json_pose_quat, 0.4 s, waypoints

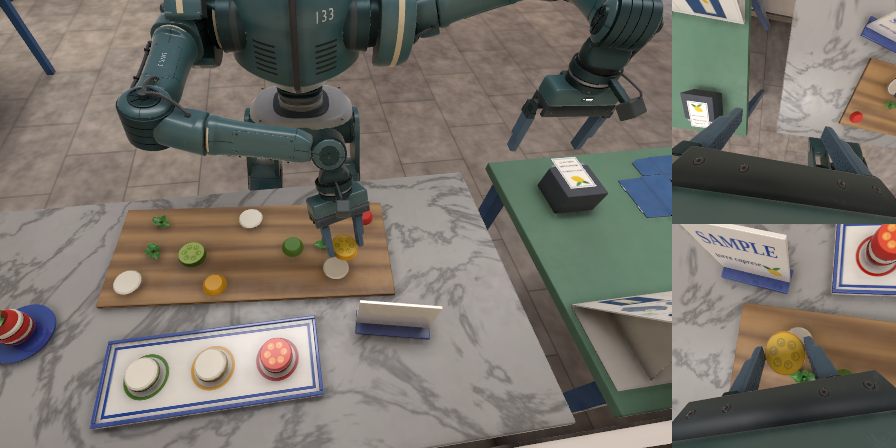R 478 88 952, 39 15 -91, 36 -93 -1, 55. L 400 448 1149, 0 0 -100, 0 -100 0, 110. Base. Camera 870 27 1585, -57 6 -82, 6 100 3
{"right": {"position": [0.478, 0.088, 0.952], "rotation": [0.042, -0.961, -0.176, -0.210], "gripper": 0.055}, "left": {"position": [0.400, 0.448, 1.149], "rotation": [0.000, 1.000, 0.000, 0.000], "gripper": 0.110}, "base": [0.000, 0.000, 0.000]}

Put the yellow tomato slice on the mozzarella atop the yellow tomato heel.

{"right": {"position": [0.576, -0.034, 0.958], "rotation": [0.028, -0.969, -0.123, -0.211], "gripper": 0.054}}
